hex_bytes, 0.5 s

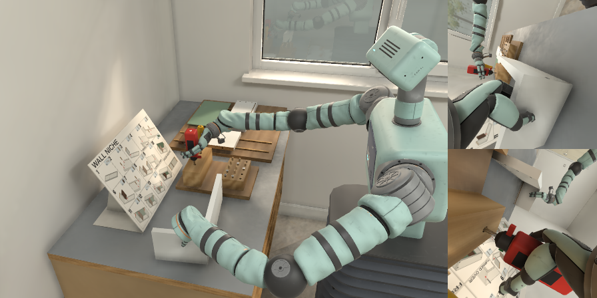R -162 750 1218, -93 36 -3, 0 -7 -100, 77, tips 13 -7 104, 20 83 105, 5 83 105. L -132 825 814, -39 92 10, -27 -1 -96, 11, tips 14 -25 104, 19 -49 105, 5 -48 105. Base. Camera 912, -1 52 85, 100 2 0

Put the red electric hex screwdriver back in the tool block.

7FC8044ED8008008001167F07E88058008008008008008008837DB7137835BD791FFF800800800800800800800800800800800800
